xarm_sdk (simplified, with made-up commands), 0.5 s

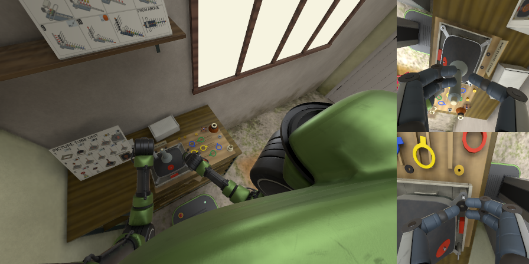R 381 -101 903, 0 0 -100, -98 -18 0, 9, tips 0 -14 129, 12 13 131, -12 11 131. L 480 86 1070, 0 0 -100, 98 20 0, 19, tips 0 18 130, 12 -18 131, -12 -17 130. Base. Camera 94 -30 1808, 47 -23 -85, -43 -90 0
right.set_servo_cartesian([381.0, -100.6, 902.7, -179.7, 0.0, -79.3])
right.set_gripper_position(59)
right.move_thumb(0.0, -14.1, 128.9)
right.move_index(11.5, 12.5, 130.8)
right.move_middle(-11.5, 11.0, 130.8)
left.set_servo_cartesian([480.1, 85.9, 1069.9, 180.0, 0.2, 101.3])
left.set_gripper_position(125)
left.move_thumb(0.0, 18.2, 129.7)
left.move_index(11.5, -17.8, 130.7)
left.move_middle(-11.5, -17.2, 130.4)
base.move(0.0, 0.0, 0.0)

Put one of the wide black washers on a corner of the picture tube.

right.set_servo_cartesian([378.5, -101.1, 878.5, -180.0, -0.4, -79.3])
right.set_gripper_position(0)
right.move_thumb(0.0, -10.4, 127.6)
right.move_index(11.5, 9.2, 129.0)
right.move_middle(-11.5, 8.3, 129.1)
left.set_servo_cartesian([480.1, 85.9, 1069.9, 180.0, 0.2, 101.2])
left.set_gripper_position(127)
left.move_thumb(0.0, 18.4, 129.8)
left.move_index(11.5, -17.9, 130.6)
left.move_middle(-11.5, -17.4, 130.5)
base.move(0.0, 0.1, 0.0)
